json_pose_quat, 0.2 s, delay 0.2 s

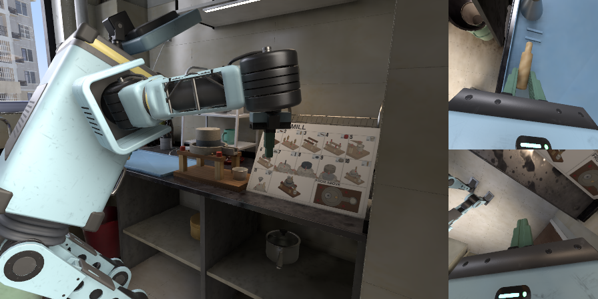R 433 -354 201, 1 -1 -100, 85 -52 1, 0. L 304 531 46, -12 46 -88, 97 25 0, 22. Base. Camera -155 -873 363, 62 76 -19, 78 -63 1
{"right": {"position": [0.433, -0.354, 0.201], "rotation": [0.005, 0.873, 0.488, 0.003], "gripper": 0.000}, "left": {"position": [0.304, 0.531, 0.046], "rotation": [0.194, -0.591, -0.768, -0.151], "gripper": 0.022}, "base": [0.000, 0.000, 0.000]}

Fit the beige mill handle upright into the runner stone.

{"left": {"position": [0.316, 0.505, 0.132], "rotation": [0.118, -0.600, -0.786, -0.091], "gripper": 0.000}}
